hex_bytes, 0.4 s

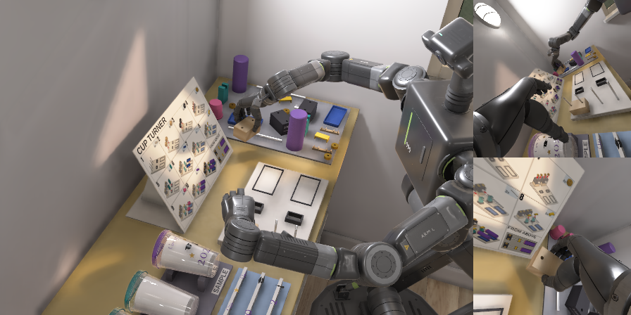R 96 1106 1530, 0 100 1, -79 -1 62, 46, tips 15 17 124, 21 78 125, 4 78 125, -13 78 121, -28 74 109. L 71 1005 986, -1 89 45, -2 45 -89, 96, tips 15 12 123, 21 -106 124, 4 -106 125, -13 -107 122, -28 -104 102. Base. Camera 2029, 3 63 77, 100 -6 0

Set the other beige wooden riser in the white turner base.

A725FA77A7FE7FC457ACF8008008008008008008008008008008008008008008008008057FF800800800000800800800800800800800800800800800800800800800800800800
